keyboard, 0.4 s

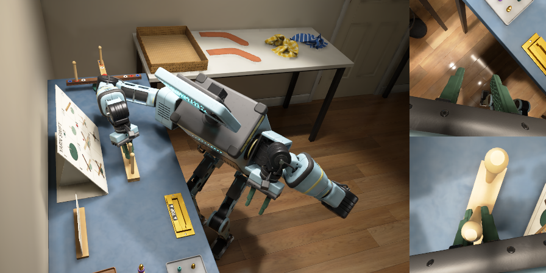R -196 1077 1080, 22 96 -19, -66 0 -75, 13. L 285 954 755, -20 94 -28, -80 0 61, 44. Base. Camera 1147, 8 65 75, 99 -12 0

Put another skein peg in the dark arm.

R> x13
